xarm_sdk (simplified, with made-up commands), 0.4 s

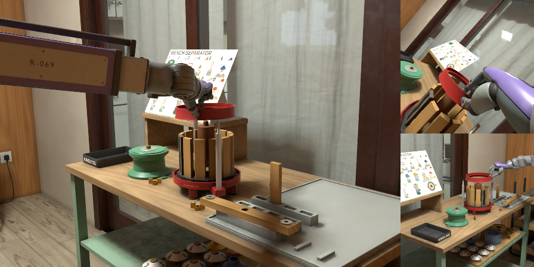R 712 97 264, 44 36 -82, 60 56 57, 2, tips 14 39 122, 24 58 122, 3 54 123, -8 29 63, -17 31 57. Base. Camera -13 -948 456, 56 80 -20, 82 -58 -2
arm.set_servo_cartesian([711.7, 97.4, 264.4, 145.6, 2.0, 131.8])
arm.set_gripper_position(17)
arm.move_thumb(14.3, 39.1, 121.7)
arm.move_index(23.5, 57.6, 121.9)
arm.move_middle(3.1, 54.2, 122.9)
arm.move_ring(-7.8, 29.0, 63.3)
arm.move_little(-17.5, 30.9, 56.8)
base.move(0.0, 0.0, 0.0)

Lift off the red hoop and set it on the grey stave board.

arm.set_servo_cartesian([711.6, 97.4, 290.0, 145.1, 2.0, 131.8])
arm.set_gripper_position(0)
arm.move_thumb(17.6, 59.7, 112.4)
arm.move_index(21.4, 47.6, 119.0)
arm.move_middle(4.7, 42.1, 116.3)
arm.move_ring(-7.8, 29.4, 63.3)
arm.move_little(-16.4, 31.0, 57.0)
